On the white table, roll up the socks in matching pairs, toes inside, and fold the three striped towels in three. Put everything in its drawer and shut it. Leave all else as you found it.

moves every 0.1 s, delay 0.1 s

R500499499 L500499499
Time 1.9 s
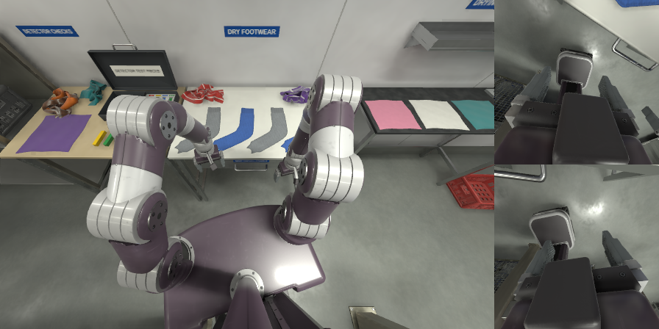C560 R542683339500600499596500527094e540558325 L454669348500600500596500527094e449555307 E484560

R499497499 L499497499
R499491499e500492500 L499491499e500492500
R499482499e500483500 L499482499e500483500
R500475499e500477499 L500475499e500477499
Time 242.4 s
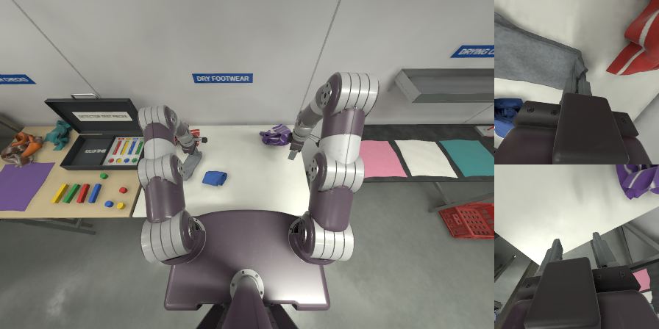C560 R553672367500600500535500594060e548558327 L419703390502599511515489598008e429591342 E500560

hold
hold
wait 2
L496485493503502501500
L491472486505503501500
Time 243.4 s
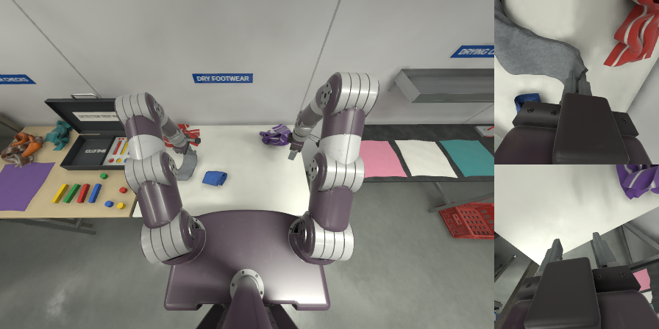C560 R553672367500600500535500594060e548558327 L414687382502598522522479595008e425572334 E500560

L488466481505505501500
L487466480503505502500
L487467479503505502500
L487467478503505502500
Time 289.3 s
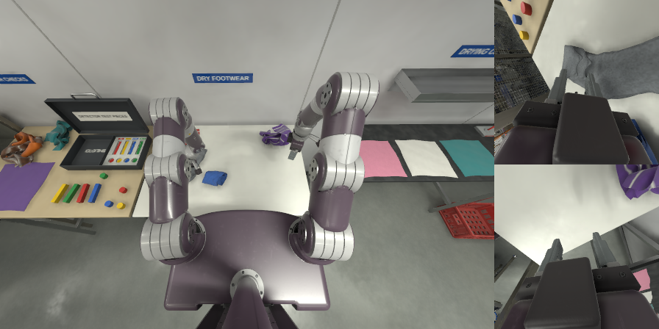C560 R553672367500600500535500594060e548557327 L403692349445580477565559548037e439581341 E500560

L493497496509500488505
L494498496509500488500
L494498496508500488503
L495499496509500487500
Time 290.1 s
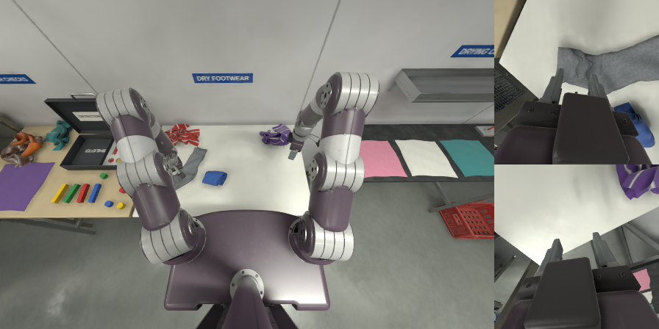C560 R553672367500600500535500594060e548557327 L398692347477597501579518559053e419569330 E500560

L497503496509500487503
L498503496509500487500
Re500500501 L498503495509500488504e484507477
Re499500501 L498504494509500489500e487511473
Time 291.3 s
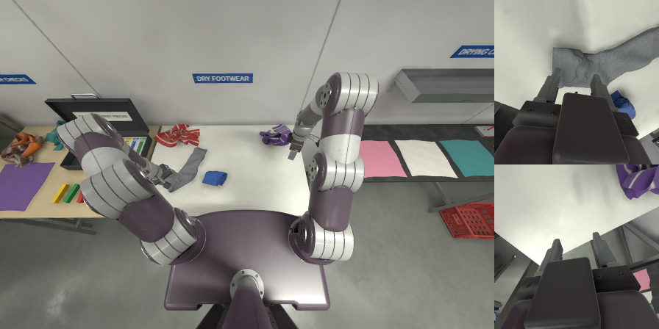C560 R553672368500600500535500594060e548558327 L396696345508597523579480558060e406574315 E500560

L501499498
hold
hold
L499500497499500500492
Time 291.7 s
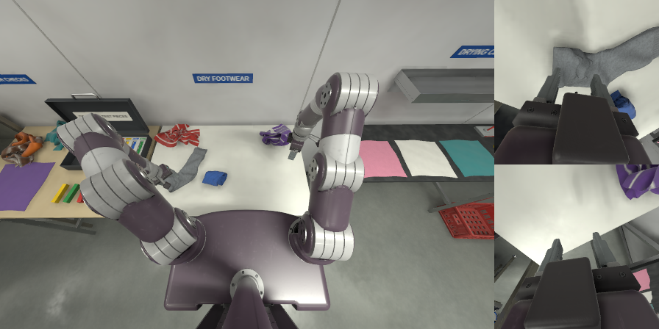C560 R553672368500600500535500594060e548558327 L396696344508597523579480558060e406574315 E500560

L490506489495501499500
L481512482491502498500
L484516485493501498500
L494517494497500500495
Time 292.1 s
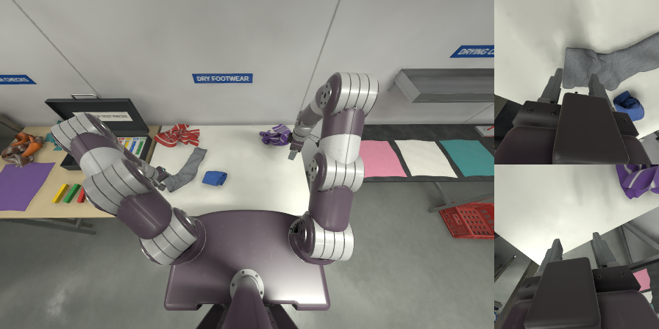C560 R553672368500600500535500594060e549558327 L391700340511598514579483559052e399577317 E500560

L501515499
L503512500
L503507499
hold
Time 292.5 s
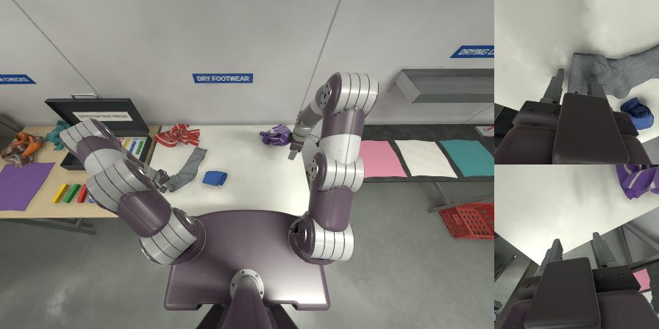C560 R553672368500600500535500594060e548558327 L390705340510599514579484559047e398582318 E500560

L501502499
hold
L502502499500500499493
L503502500501500499500
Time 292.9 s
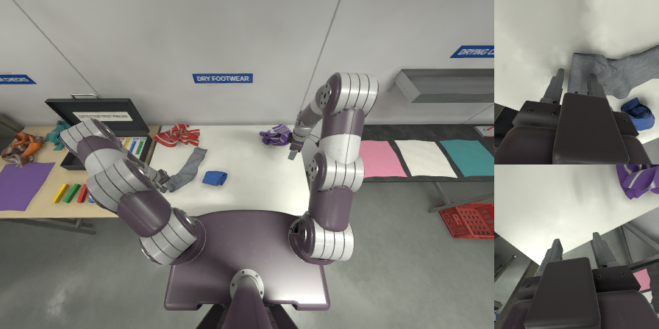C560 R553672368500600500535500594060e548558328 L391705340510599513579484559040e398582319 E500560

L503501502501500499493
L504501503502500498500
L504501503502500498492
L504501503502500498500
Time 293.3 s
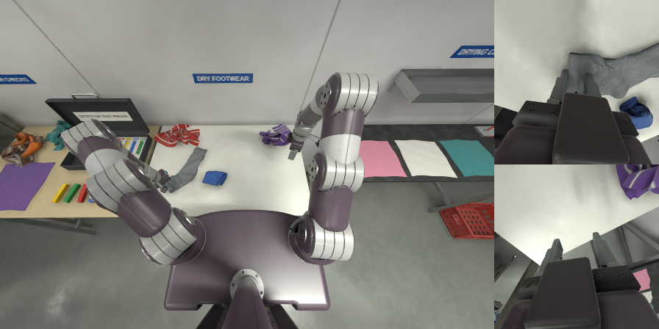C560 R553672368500600500535500594060e548558328 L392706341512598515579482558025e398583319 E500560

L504500502501500498490
L503500501503500496490
L503501500504500495493
L502500500505500494500
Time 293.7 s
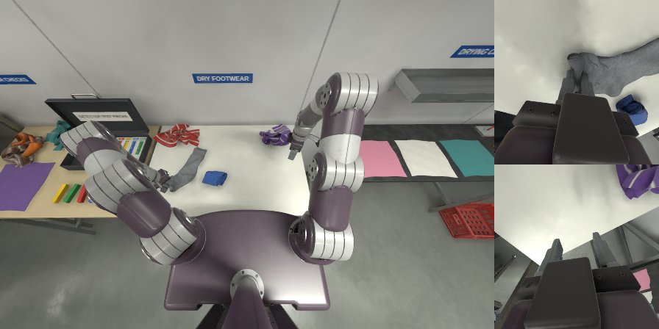C560 R553672368500600500535500594060e548558327 L393705341517597519578475558010e397583317 E500560

L502500500505500494495
L502500500505500493495
L503500500504500494500
L502500500503500496500
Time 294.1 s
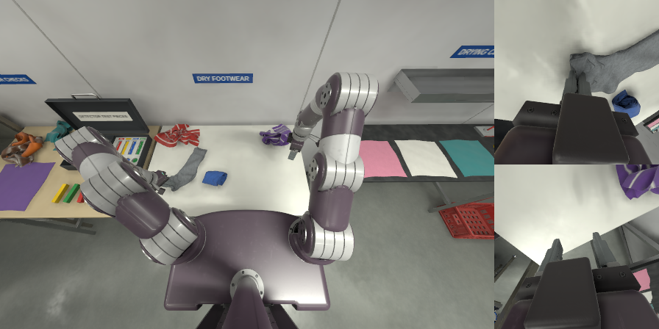C560 R553672368500600500535500594060e549558328 L393705342525593525575465556007e394585314 E500560

hold
hold
L502496501499499506500
L502492501498498513500
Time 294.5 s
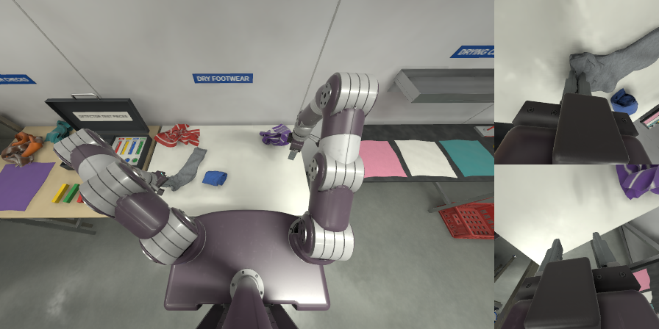C560 R553672368500600500535500594060e549558328 L394705342524594525576466556007e395585314 E500560

L503490501498498516500
L503490500497499516500
L503492500497499516500
L502494500497499516500
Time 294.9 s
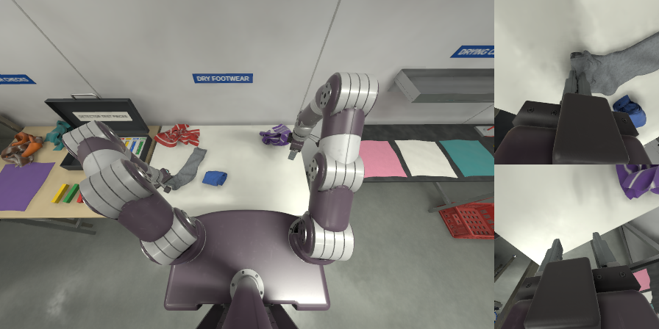C560 R553672368500600500535500594060e548558327 L394701342501598522580486558007e407579314 E500560

L503496500495499514500
L503496500492500512500
L502497501491500512500
L502499502491500512500
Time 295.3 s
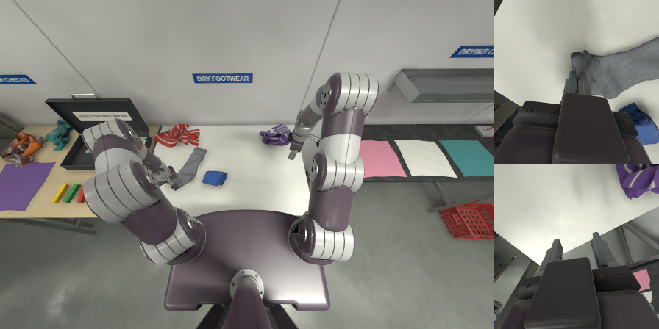C560 R553672368500600500535500594060e548558328 L395700343482598512580507559007e417578317 E500560

L503499501492500512500
L504498501492500512500
L504498501492500511500
L503499501491500511500
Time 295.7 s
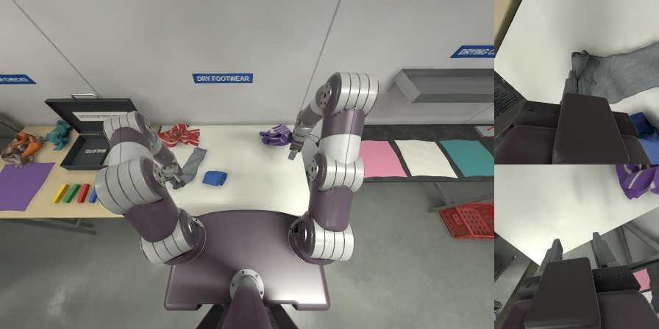C560 R553672368500600500535500594060e548558327 L396700344466594501577527557007e424579324 E500560

L502500501491500511500
L503500502491500511500
L504500502491500511500
L504501502492499511500
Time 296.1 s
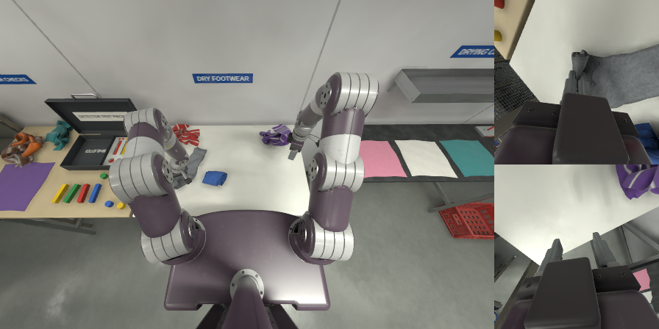C560 R553672367500600500535500594060e548558327 L398700345452587488571546552007e431584331 E500560

L504501502492499511500
L504501502491500511500
L504501501491500511500
L504501502491499511500
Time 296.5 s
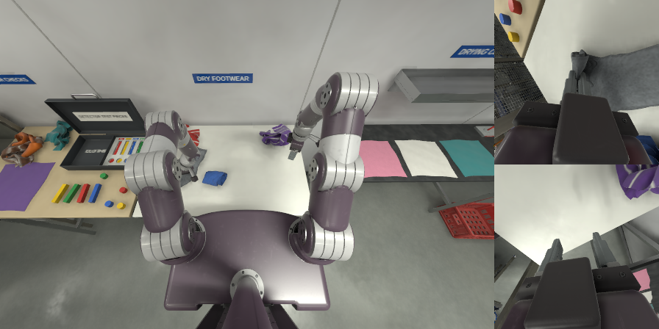C560 R553672367500600500535500594060e548558327 L399701346439576477562563546007e438591337 E500560

L503501502490499511500
L503502502489499512500
L503502502489499513500
L504501501490499512500
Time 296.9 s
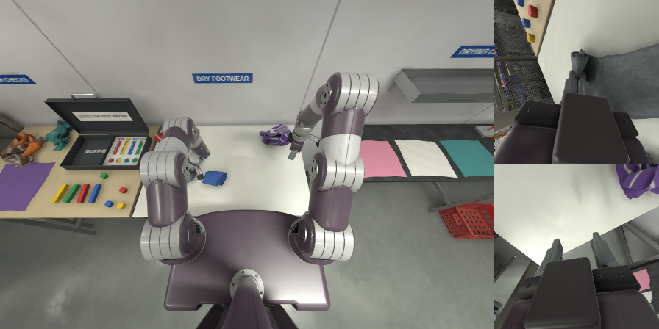C560 R553672367500600500535500594060e548558327 L401701347428560465549579536007e444603341 E500560

L502501500494499508500
hold
hold
hold
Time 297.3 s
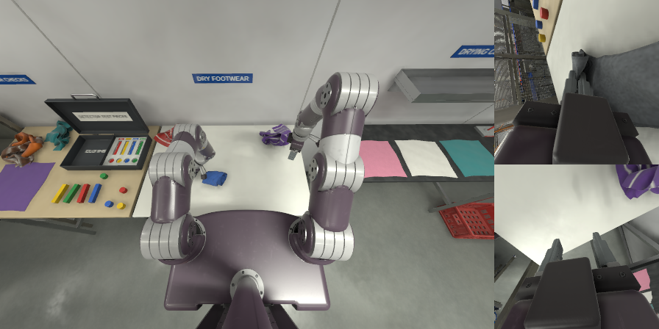C560 R552672367500600500535500594060e548558327 L401702347425553461543584532007e446608342 E500560

L499499498500500500505
L498497498500500500517
L498496498
L500497499501500499505
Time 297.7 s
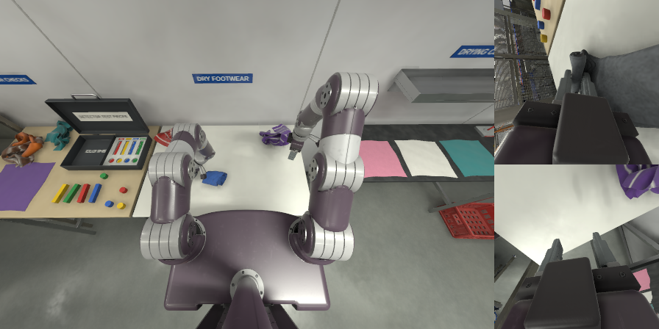C560 R552672368500600500535500594060e548558328 L401700347425553461543585532023e446607342 E500560

L507493503502500498500
L514489507503500497503
L518487509503500496500
L518487508503500495500
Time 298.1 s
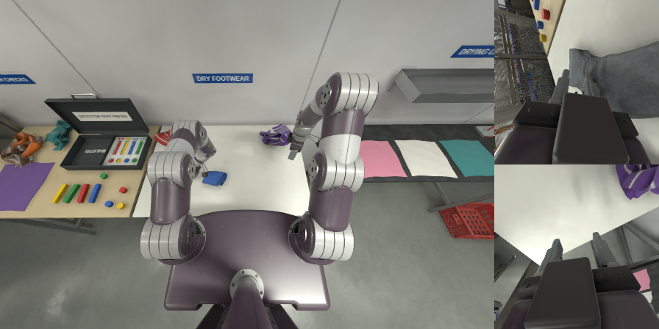C560 R553672367500600500535500594060e548558327 L406697349427557463546582534029e449602341 E500560

L510490505505500493500
L502493501508500490505
L497495498509499488500
L495495497509499487503
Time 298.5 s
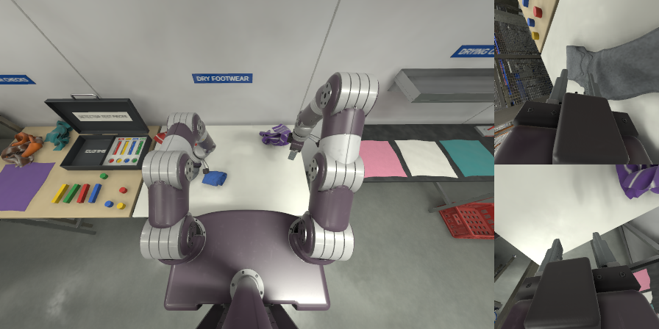C560 R552672367500600500535500594060e548558327 L408694351435569469556571542034e447591339 E500560

Re499501501 L494495496509500488500e483477486
L493496496508500488500
L493496496508500488500
L493497496509500488505
